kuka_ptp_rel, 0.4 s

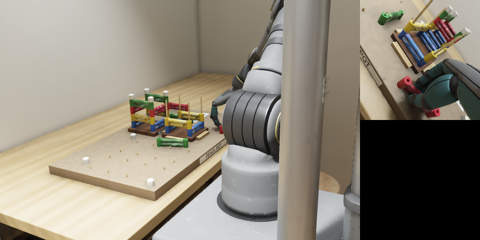R joints 98 39 36 95 20 51 -98, 306 -369 841, 0 0 -100, 96 28 0, 7, tips 13 30 105, 17 50 106, 4 49 105. Torso joints 477. Base. Camera -195 656 1230, 51 -80 -31, -85 -52 -5

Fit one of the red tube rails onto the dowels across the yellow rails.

PTP_REL {A1 1.67, A2 -9.02, A3 1.94, A4 -1.92, A5 2.48, A6 8.13, A7 4.31}
GRIP(0.0)
